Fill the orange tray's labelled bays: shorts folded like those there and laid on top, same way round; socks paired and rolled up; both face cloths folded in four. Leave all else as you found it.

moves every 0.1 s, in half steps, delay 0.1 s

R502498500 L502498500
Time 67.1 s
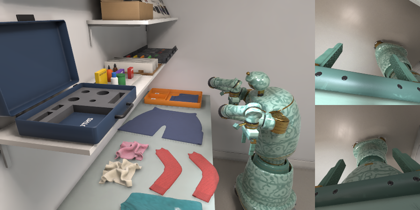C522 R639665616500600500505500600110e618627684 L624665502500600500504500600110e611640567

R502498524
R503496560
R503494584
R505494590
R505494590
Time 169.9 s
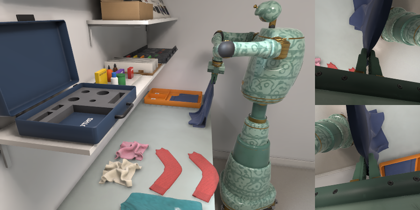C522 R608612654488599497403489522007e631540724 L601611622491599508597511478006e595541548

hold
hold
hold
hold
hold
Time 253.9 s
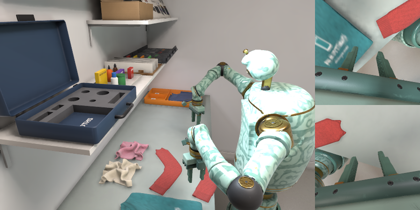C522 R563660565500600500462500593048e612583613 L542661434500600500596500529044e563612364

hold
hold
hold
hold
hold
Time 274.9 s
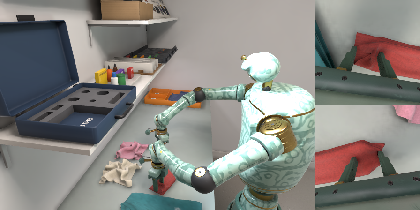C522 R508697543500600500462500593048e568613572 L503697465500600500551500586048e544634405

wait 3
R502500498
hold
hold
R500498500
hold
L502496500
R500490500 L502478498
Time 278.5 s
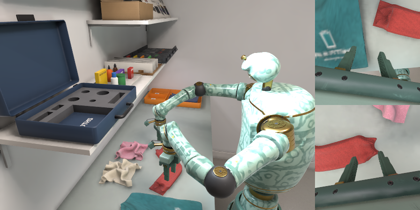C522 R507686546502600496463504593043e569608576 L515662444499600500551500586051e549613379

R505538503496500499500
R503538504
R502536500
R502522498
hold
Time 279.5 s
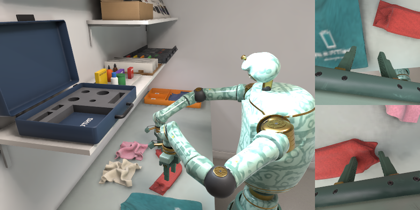C522 R508696547503600494463507592051e569615575 L515662444499600500551500586051e549613379

R500500498500500500500
R502504500
R502506500
Re497496496
hold
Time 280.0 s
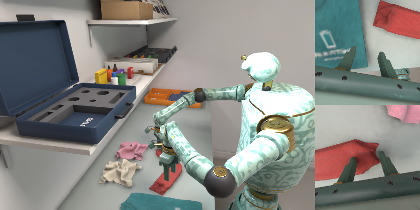C522 R508697546503600493463507592051e569615574 L515662444499600500551500586051e549613379

hold
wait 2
R500500500
R500504500
R502504500
R502504500
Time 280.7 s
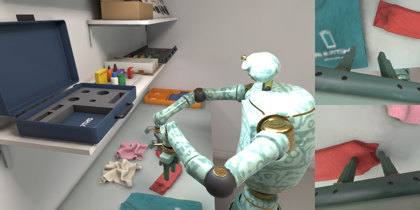C522 R508698546502600493463507592051e569615574 L515662444499600500551500586051e549613379

R502504500
R500506500
R500506500
hold
hold
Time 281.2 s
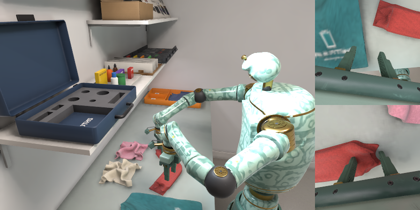C522 R508699546502600494463507593051e569615573 L515662444499600500551500586051e549613379

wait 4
R502504498500498500496
R503504495498498500500
R503504493498500498494
R505504493498500498500
R505504493498500498494 L500498500
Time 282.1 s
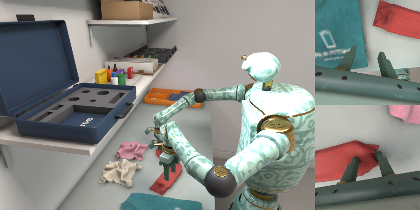C522 R508699546503600493462507592043e569615573 L515662444499600500551500586051e549613379

R504504491496500499500
R505504493496500499495
R506504491
R506504491498500498495
R506504491496500499500
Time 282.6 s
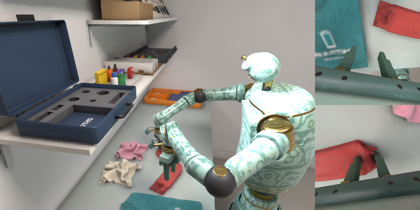C522 R508699544503600491462510592027e569616573 L515662444499600500551500586051e548613380

R505504493496500499496
R504504491495500497500
R505504493495500497495
R506504491493500497500
R505504493493500497495
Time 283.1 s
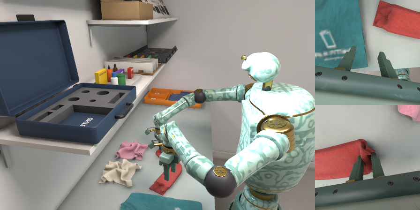C522 R509699543505599487463514592019e569616574 L515662444499600500551500586051e548613380

R506504491493500497500
R505504493493500497496
R504504491493500495500
R505502493493500497495
R505504493496500499495
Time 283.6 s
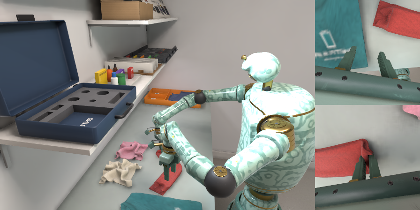C522 R509699541507598481463520591005e569618573 L515662444499600500551500586051e549613380

hold
hold
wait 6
R504490499
R504476497
R505468493500498500500
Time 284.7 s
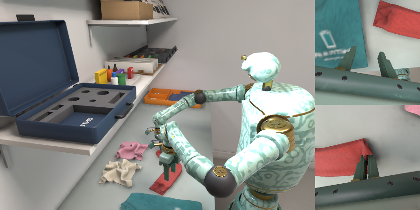C522 R510697541507598481463521591005e569617575 L515662444499600500551500586051e549613380

R508468488502494502500
R509470486504494501500
R511472483504494501500
R513472483502492502500
R513472483502492502500
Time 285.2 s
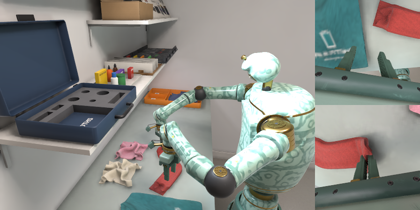C522 R511690538507598483459518590005e569612576 L515662444499600500551500586051e549613380

R511472483503492504500
R510474481505494503500
R512472481504494501500
R512472481502492502500
R510472481502492502500
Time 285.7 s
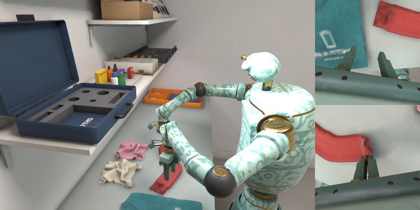C522 R514683533506599487453514587005e569606578 L515662444499600500551500586051e549613380

R511472483502492502500
R512472481502492502500
R511474483504494501500
R506484491502496502500
R503494495
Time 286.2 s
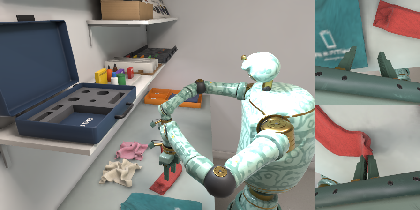C522 R517676528505599490447511584005e569601577 L515662444499600500551500586051e548613380

R502500500
hold
hold
R507488494502494502500e500484498 L514498489500502500497
R512476489502490502500 L524496479500504500500e518504478
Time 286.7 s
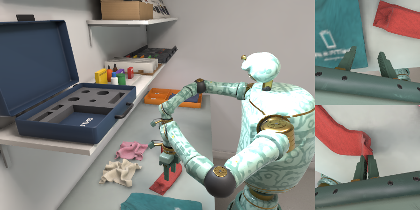C522 R517675528504599490446511584005e569601577 L515662444499600500551500586051e549613380

R517470484502488502500 L531494473500506500500
R518472486504488501500 L531496471500506498500
R514474489504486501500 L529496473500506498500
R516474487502486500500 L530496475500506500500
R516472487502488500500 L529496473500506500500
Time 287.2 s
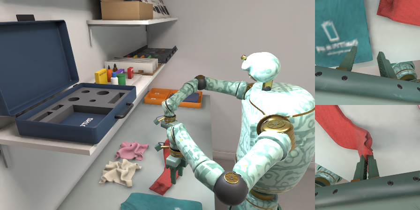C522 R521668524504600494437507577005e569595577 L523661437500600500556500583048e554613372

R516472487502488502500 L529496473500506498500
R516472487502488502500 L529496473500506498500
R516472487502486502500 L529496473500504500500
R518476488502484502500 L531496473500504500500
R523480491502484502500 L529494473498506500497
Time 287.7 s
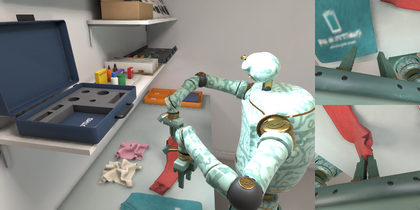C522 R525661520503600496428505569005e569590576 L530660429500600501560500580048e561611365

R527484494502482502500 L529494473498506500500
R530486498502480502500 L530496475500506498500
R532486497502480502500 L530496475500506498500
R532486495502480502500 L529496473500506500500
R532486495502478502500 L529496473500504500500
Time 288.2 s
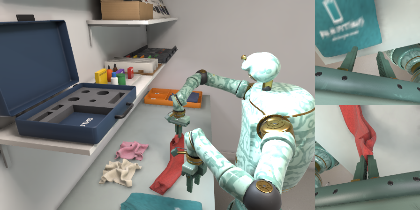C522 R533656519502600499416502554005e571587579 L539659422500600500565500576045e572608357

R532486497500478502500 L529496473500504498500
R532486497500480502500 L529496473500506498500
R528488498502482502500 L528496476500506500500
R518492498502488502500 L517496484
hold
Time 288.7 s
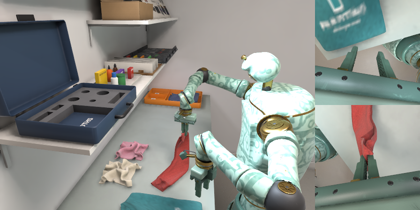C522 R540653518499600500408499539005e573584581 L545658415500600500568500574045e581604352

hold
L500500502
hold
R502498500 L502498500
R502492500 L502492500
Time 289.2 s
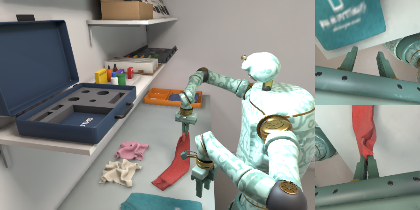C522 R540653518500600500408499539005e573584581 L545658415500600500568500574045e581604352

R502482500e505480497 L500482500e502488500
R502472500e507470496 L500474500e502478502
R502464500e509464496 L502468500e502470502
R502460500e509462496 L502460500e502466502
R500454500e511456496 L500452500e504462501
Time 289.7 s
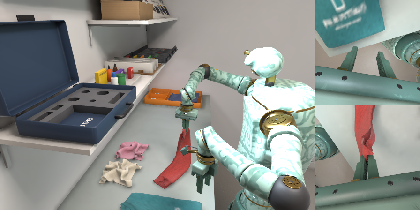C522 R541646518500600500408499539005e574579580 L546652415500600500568500574045e581600352

R500446500e511450496 L500446500e504458501
R502442500e511448496 L502442500e502456502
R502450500e510454498 L502450502e502460502
R500458500e509458496 L500458502e502460502
R500456500e509456496 L500456500e504458501
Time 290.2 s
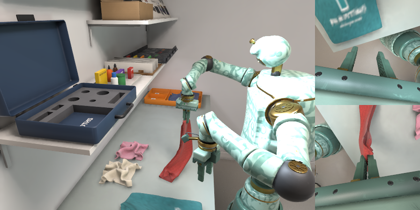C522 R540632518500600500408500539005e577564578 L546637415500600500568500574045e582587353

R500452500e510456498 L500452500e504458501
R502452500e508456498 L502454500e502458502
R502454500e507456496 L502454500e502456502
R500460500e505460497 L500458500e502460502
R500458500e506458499 L500458500e502460502
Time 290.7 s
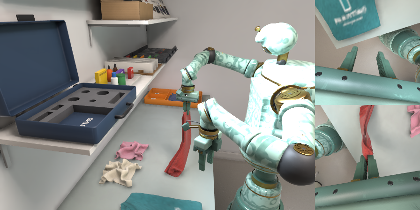C522 R540620518500600500408500539005e579552577 L545625415500600500568500574045e583575353

R500454500e506456499 L500456500e502456502
R502452500e506456499 L502452500e502454502
R502454500e506456499 L502452502e502456502
R500452500e506454499 L500452502e502456502
R500452500e506454499 L500452500e500456502
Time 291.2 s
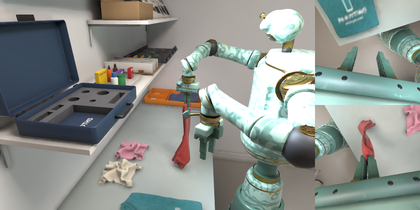C522 R540607518500600500408500539005e581540576 L546612415500600500568500574045e583563353

R500458500e504460499 L500458500e502458500
R500458502e504460499 L500458500e502458502
R500454502e504456499 L500454500e502456502
R500454500e504456499 L502454500e502456500
R502458500e502460500 L502458500e502458500
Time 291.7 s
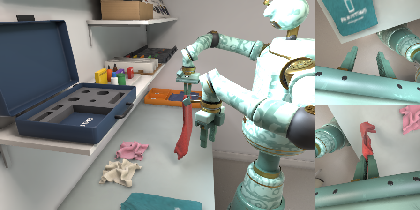C522 R540595518500600500408499539005e582528576 L545600415500600500568500574045e583552354

R502456500e502460500 L500458500e500458500
R500456500e502460500 L500456500e500458500
R500460500e502462500 L500458500e500460500
R500464500e502464500 L500464500e500462500
R500468500e500468500 L502468500e500466500
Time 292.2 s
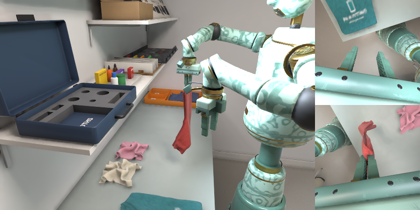C522 R540586518500600500408500539005e582520576 L545590415500600500568500574045e583543354

R500474500e500474500 L502474500e502468500
R500480500e500480502 L500482502e500476500
R502490500 L500490502
hold
hold
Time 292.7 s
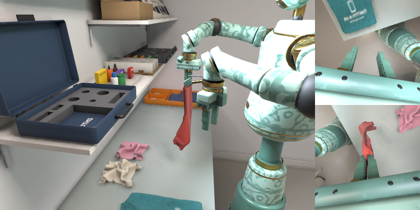C522 R540581518500600500408500539005e582514575 L545586415500600500568500574045e584536354

hold
hold
hold
R511498514500492500500
R521500530500484500500
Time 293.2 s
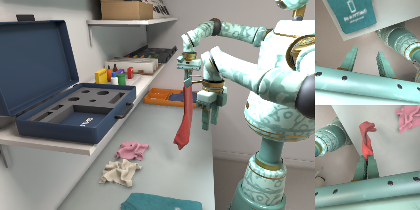C522 R541581519500600501407499537005e583514577 L545586415500600500568500574045e584536354

R526500537498482500500
R528500537500482498500
R528500535500482498500
R525500533500482500500
R525500533500482500500
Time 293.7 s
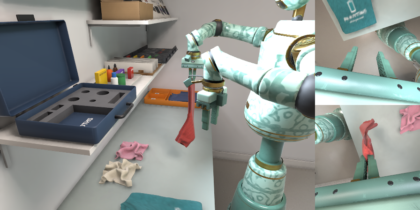C522 R548581528500600499402500521005e590516587 L545586415500600500568500574045e584536354

R525500533500482500500
R526500535500484500500
R526500535502484500500
R525500533502482498500
R525500533500482498500
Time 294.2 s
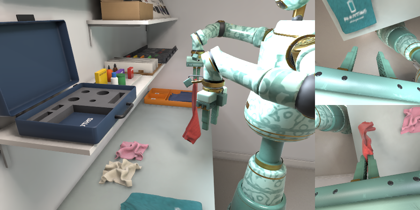C522 R554581536499600500400500507005e596517594 L545586415500600500568500574045e584536354

R526500535500482500500
R526500535500482500500
R526500535500482500500
R525500532500484500500
R516500519500490500500
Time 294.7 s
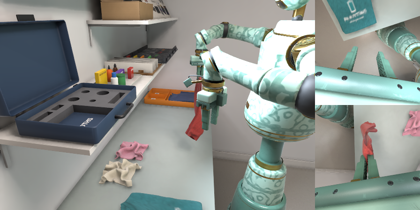C522 R562582546500600499401500489005e606520603 L545586415500600500568500574045e584536354

R506500507
hold
hold
hold
E494505
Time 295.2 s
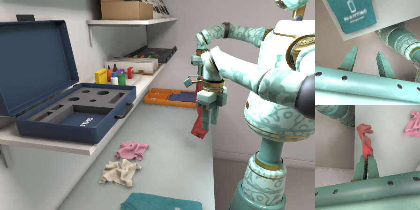C522 R562582547500600499401500487005e607520604 L545586415500600500568500574045e584536354

E478517
E462530
E458534
E470524
hold
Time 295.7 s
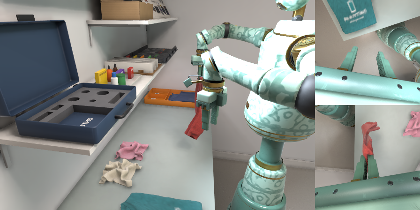C522 R562582547500600499401500487005e607520604 L545586415500600500568500574045e584536354

hold
hold
hold
hold
hold
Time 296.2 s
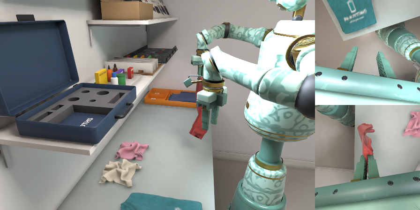C522 R562582547500600499401500487005e607520604 L545586415500600500568500574045e584536354

hold
hold
hold
hold
hold
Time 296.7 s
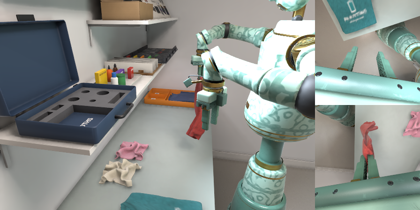C522 R562582547500600499401500487005e607520604 L545586415500600500568500574045e584536354

hold
hold
hold
hold
R499498503 L504504531511504506500
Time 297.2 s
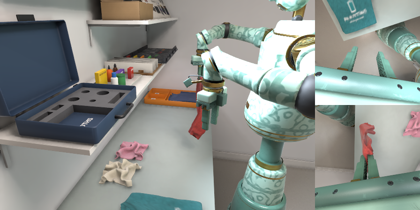C522 R562582547500600499401500487005e607520604 L545586415500600500568500574045e584536354

R499498507 L506510562524510512500
R499500509500498500500 L506510575530512516500
R499500509 L507508577530510516500
R499500507 L507508577530510516500
R499498507 L507510577531510518500
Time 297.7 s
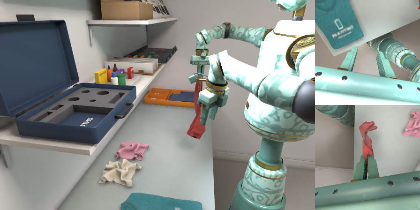C522 R562582549500600499401500487005e608521605 L547588434489596524575492566045e583540355

R499498507 L507508577531510518500
R500500506 L507506577530510516500
R500500506502498499500 L507506577530510516500
R499500507 L507508577531510518500
R497500508 L509506576531512518500
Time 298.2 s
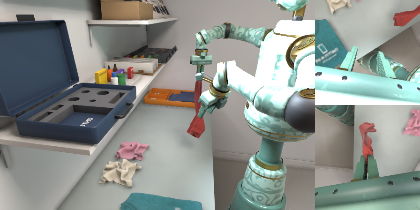C522 R561582551500600500401500486005e609521605 L549590452480585548582487557045e582546357

R499500507 L509506576530512516503
R499498509 L509504576530510516500
R499498509500498500500 L509504576530510516500
R499498507 L508504574531510518500
R499500507 L508506574531510518500
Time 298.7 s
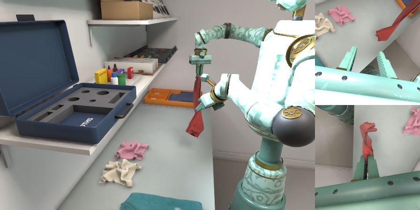C522 R561582553501600500401501485005e610521606 L551592475475563573589486543048e581561364

R499500507 L510504574530510516500
R499500507 L510504574530510516500
R499498507 L509504572530510516500
R499498507500498500500 L511504571531510518500
R499500507 L512504573531510518500
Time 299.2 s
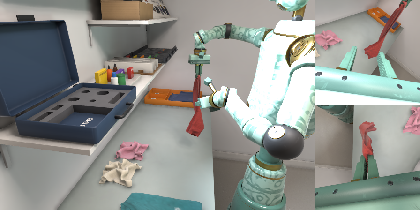C522 R560582555501600500401501485005e611521606 L554594492476540588594489531048e583574372

R499500507 L512504573530510516500
R499500509 L511504571530510516500
R499498509 L511504569528510517503
R499498507 L511504571528510517500
R499498507500498500500 L511502565528510515500
